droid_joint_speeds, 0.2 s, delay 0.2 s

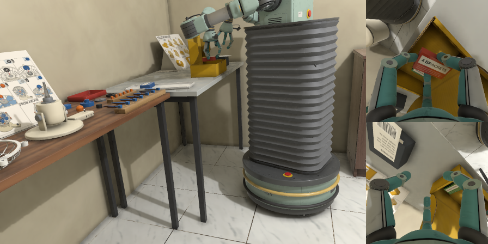R joints 74 29 -69 114 110 -132 6, 517 -115 925, 34 -1 -94, -44 88 -17, 75, tips 0 -46 147, 39 23 147, -39 23 146. L joints 70 31 -71 114 127 -133 38, 438 119 874, -1 0 -100, -1 100 0, 47, tips 0 31 146, 25 -15 146, -29 -16 146. Torso joints 325. Base. Camera -658 1530 1029, 67 -68 -30, -73 -68 -10

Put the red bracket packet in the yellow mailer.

[0.02, 0.00, 0.00, 0.00, 0.02, 0.00, 0.01, 0.47, 0.000, 0.000, 0.000, 0.000, 0.000, 0.000, 0.000, 0.000, 0.000, -0.46, -0.09, 0.22, -0.16, -0.49, 0.03, -0.34, 0.77, 0.000, 0.000, 0.000, 0.000, 0.000, 0.000, 0.000, 0.000, 0.000, -0.008, 0.000, 0.000, 0.00]
